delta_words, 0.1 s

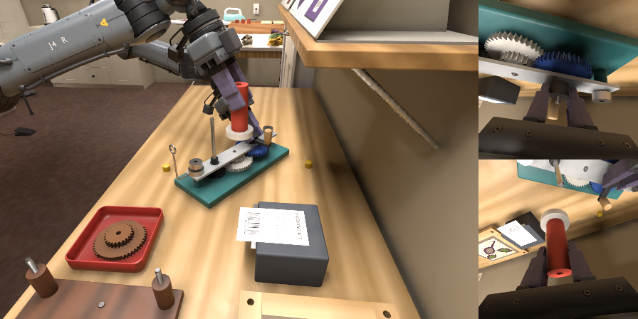R 2 174 484, 48 86 -16, 33 0 94, 35. L 37 328 630, 52 73 -44, 64 1 77, 31. Base. Camera 409, 0 54 84, 100 0 0

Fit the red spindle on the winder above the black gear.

R left 35 up 29 away 23 tipaway 0 close 35 L left 1 down 2 tipaway 0 open 16 B500500500
